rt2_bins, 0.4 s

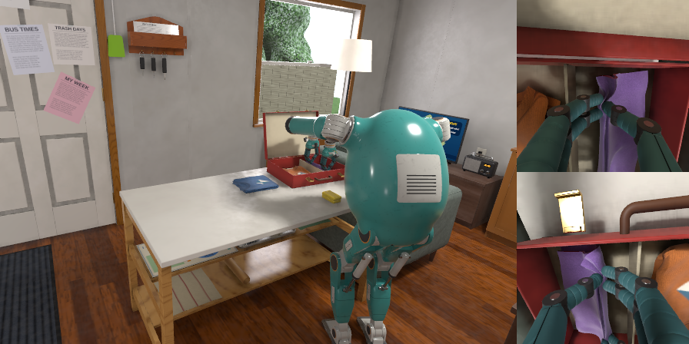R 494 84 61, 13 -8 -99, -31 94 -12, 0, tips 0 -9 145, 12 6 146, -12 7 147. L 644 139 62, 14 -8 -99, 32 -94 13, 0, tips 0 8 145, 12 -8 147, -12 -7 147. Base. Camera -1242 769 684, 93 -15 -34, -14 -99 6

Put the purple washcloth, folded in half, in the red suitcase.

0 127 133 125 134 129 128 255 128 128 128 128 128 128 128 128 128 126 133 124 135 130 129 255 128 128 128 128 128 128 128 128 128 128 128 128
